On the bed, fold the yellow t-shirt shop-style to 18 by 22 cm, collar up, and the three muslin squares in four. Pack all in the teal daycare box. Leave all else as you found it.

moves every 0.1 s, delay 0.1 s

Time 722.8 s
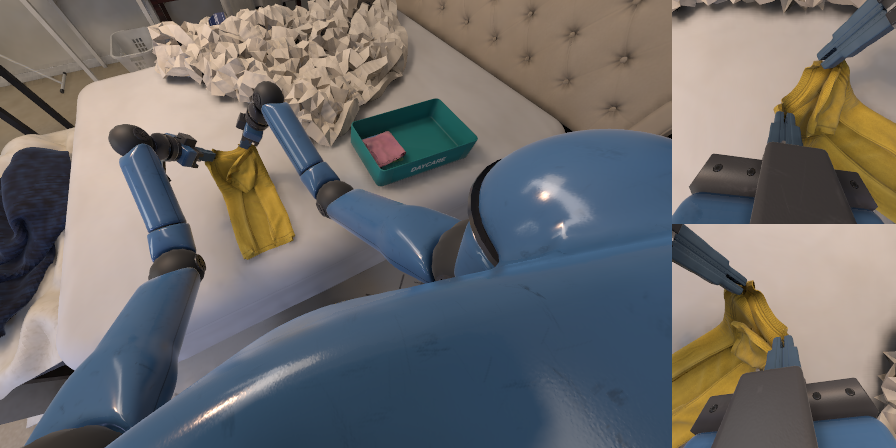C561 R422636400441580515503484599004e500617329 L398636387526577558579519441003e415620285

hold
L500501500
R501500499501500500500 L501500499
R502498496 L502498496500500501500
R504495492502499500500 L504495492501501502500
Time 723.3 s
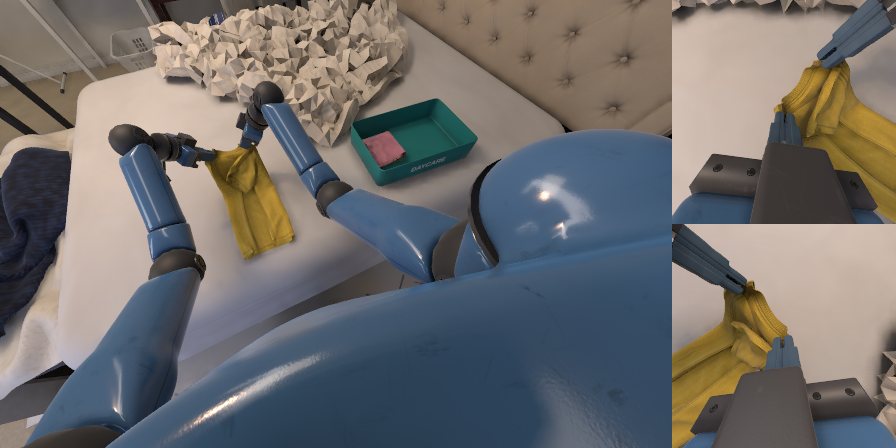C561 R422636399441580515503484599004e500617329 L398636387526577559579519441003e415620285

R506491488503498500500 L506491487501502503500
R508490484503498499500 L508489483501502503500
R510489481503498499500 L510489481501502503500
R511490480504498499500 L510490479501502504500
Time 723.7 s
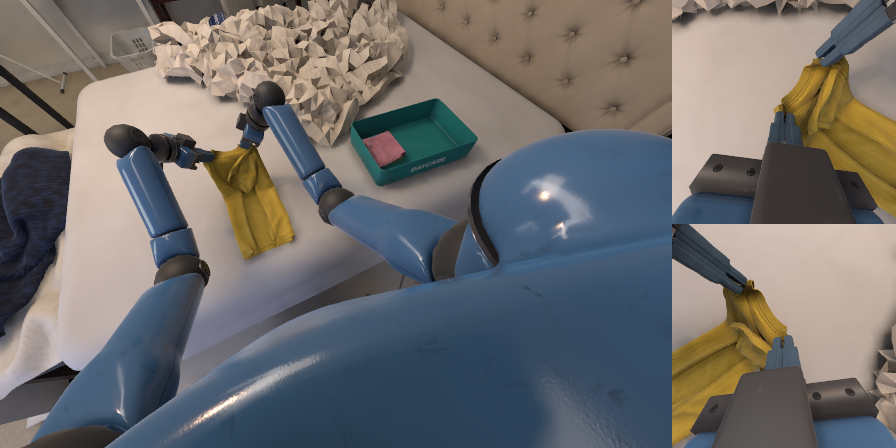C561 R425632395441579517501480598004e501621326 L401632382524577559577522440003e417624282

R511492479504497499500 L510492478501502504500
R511494479504497499500 L511493478501503504500
R511496478504497499500 L511495478501503504500
R511497477504497499500 L511497478501502504500
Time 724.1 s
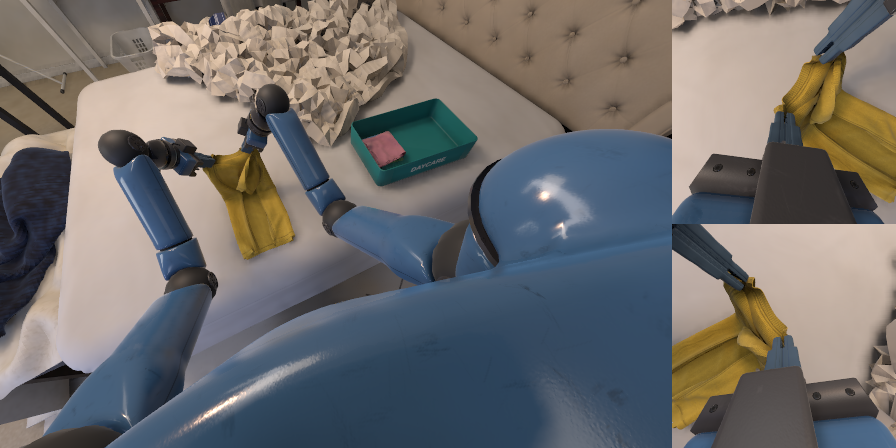C561 R430628385442579520498474596004e504627320 L405628373521577560573528438003e420629277

R511497477504497499500 L512498477501502504500
R512498476504497499500 L512498477501502504500
R512500477503497499500 L512499477501503503500
R512502477503497498500 L512502477501503503500
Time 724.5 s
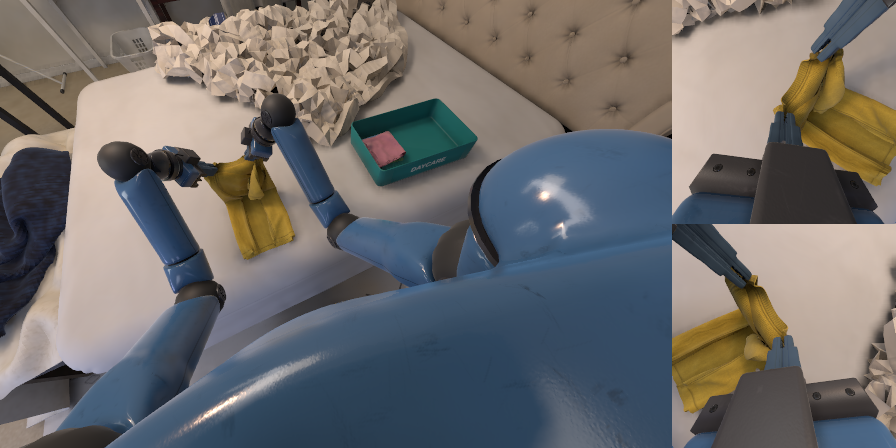C561 R435626375442578522493468594004e506634314 L410626363518577561569534436003e423635272

R511504477504498498500 L512505477501502504500
R511507477504498499500 L512507477501502504500
R511510478504497499500 L511509477501502504500
R511511478504497499500 L511511479501502503500
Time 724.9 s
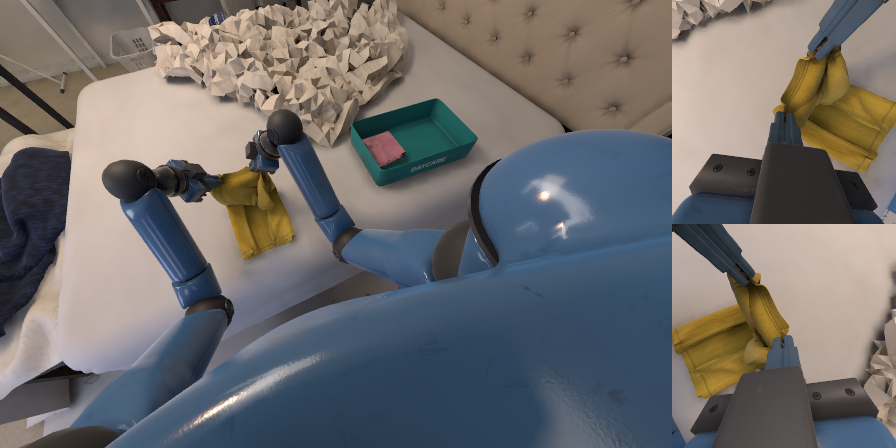C561 R440628365442578525489463592004e510639307 L415628352516577562565538435003e427641264

R510512479504497499500 L511512480501503503500
R509514481503497499500 L510514480501503504500
R509516482503498499500 L509516481501502504500
R509518482504498499500 L509518482501502503500
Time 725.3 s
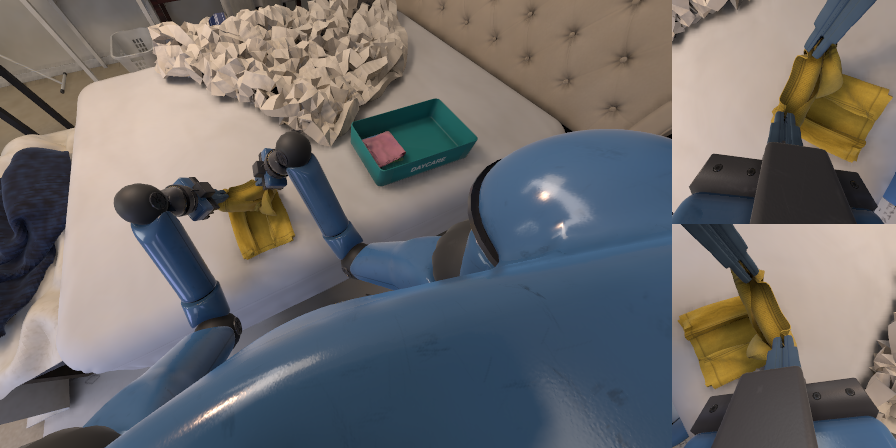C561 R444633356442577527485458589004e516645298 L420632343514577562561543433003e432646255

R509520482504497499500 L509519483501502503500
R508521484503497499500 L508521485501502504500
R507522487503498499500 L506522487501502504500
R506523488504498499500 L506523488501502503500
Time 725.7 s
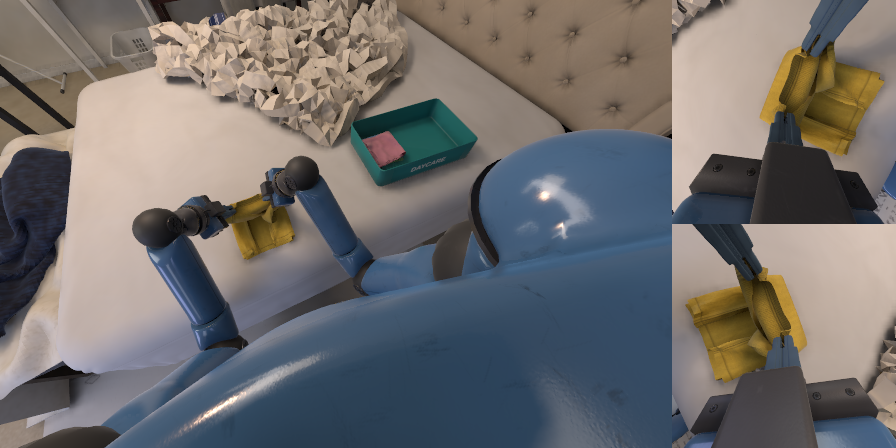C561 R448641348442577529481453586004e523650288 L424641336512577563556547432003e437651243

R505524489504498499500 L506524489501502503500
R505523491503498499500 L505523490501502503500
R504522492503498499500 L504522492501501503500
R503519494503498499500 L503519494501501503500
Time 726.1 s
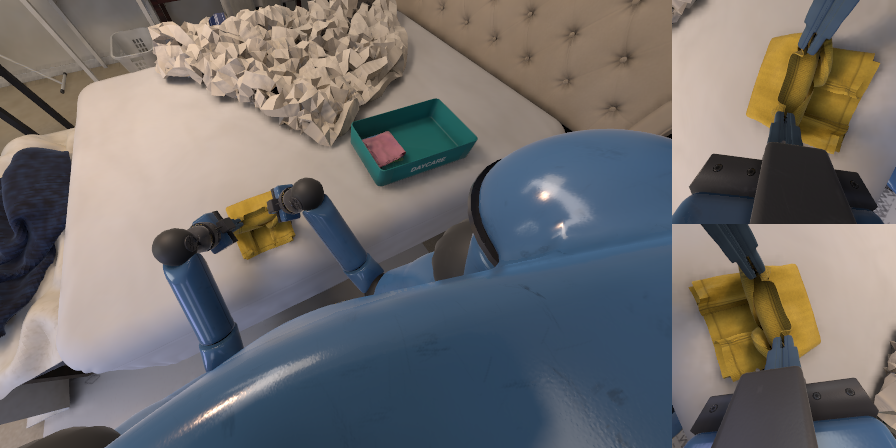C561 R450650343443576531477449583004e531653280 L426650331511576564552550431003e442653232

R502514497 L501514497
R501508499 L500509498
R500504499
hold
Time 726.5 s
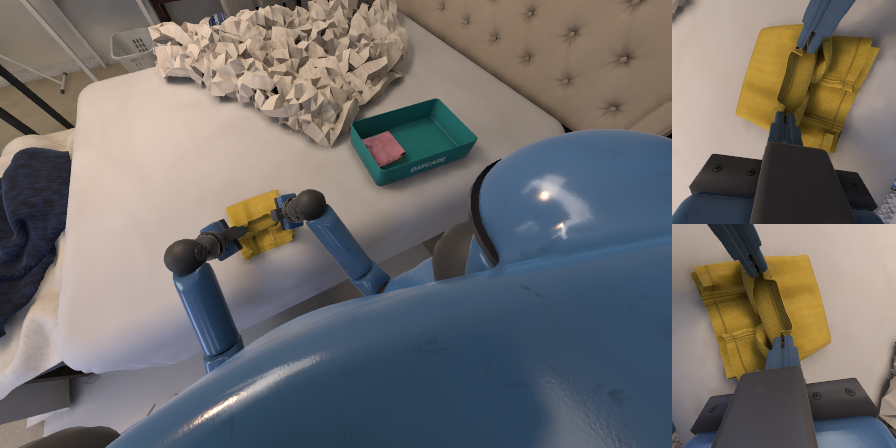C561 R451656342443576532476447581004e535653276 L427656329509576564550552431003e444654226

hold
hold
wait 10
R501501499502500500500 L500501499501501501500
R502501498503499500500 L501501498502501502500
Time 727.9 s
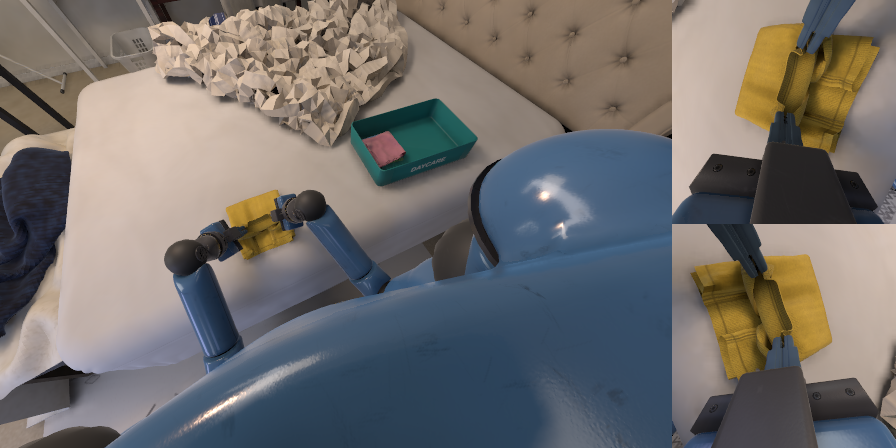C561 R451656341443576532476447582004e535653275 L427656329509576564550552431003e444654226

R504501496504499501500 L502501495503500503500
R505500495505499501500 L503501493504500504500
R505500493507499501500 L503501492505501505500
R505501492508499501500 L503501491506502506500
